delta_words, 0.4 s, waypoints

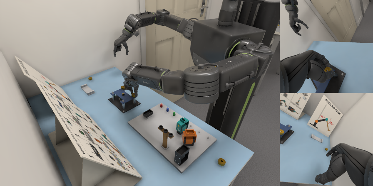R -132 405 1000, 0 100 0, -96 0 -29, 42, tips 13 2 105, 12 76 106, 5 37 62, -8 34 56, -18 33 50. L -48 505 710, 1 100 1, 22 1 -98, 14, tips 20 -28 103, 21 -52 105, 4 -57 105, -8 -36 47, -18 -35 43. Base. Camera 557, -2 57 82, 100 4 0

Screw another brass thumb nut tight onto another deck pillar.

R left 1 down 1 open 1t500500500i500500500m500500500r500500500l500500500 L left 4 away 1 tipnear 1 ccw 26 open 7t496503500i499496500m499497500r500500500l500500500 B500500500
